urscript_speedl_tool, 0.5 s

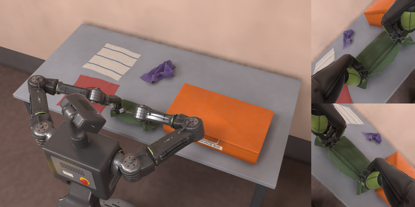R -98 1503 1231, -4 100 1, 21 0 98, 0, tips 13 40 124, 20 50 125, 4 48 124, -13 47 122, -27 49 109. L -246 1506 1307, 5 100 -5, -66 -1 -75, 0, tips 14 -38 124, 23 -51 125, 5 -50 125, -12 -47 122, -28 -49 109. Base. Camera 1562, -2 74 67, 100 2 0

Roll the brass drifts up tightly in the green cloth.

speedl(in_tool([-0.008, 0.033, -0.050, 0.00, 0.00, 0.00]), a=5) # right
rq_move(255) # right
set_thumb([0.000, 0.000, 0.000]) # right
set_index([0.000, 0.000, 0.000]) # right
set_middle([0.000, 0.000, 0.000]) # right
set_ring([0.000, 0.000, 0.000]) # right
set_little([0.000, 0.000, 0.000]) # right
speedl(in_tool([-0.006, -0.028, -0.048, 0.00, 0.00, 0.00]), a=5) # left
rq_move(255) # left
set_thumb([0.000, 0.000, 0.000]) # left
set_index([0.000, 0.000, 0.000]) # left
set_middle([0.000, 0.000, 0.000]) # left
set_ring([0.000, 0.000, 0.000]) # left
set_little([0.000, 0.000, 0.000]) # left
set_base([0.000, 0.000, 0.000])
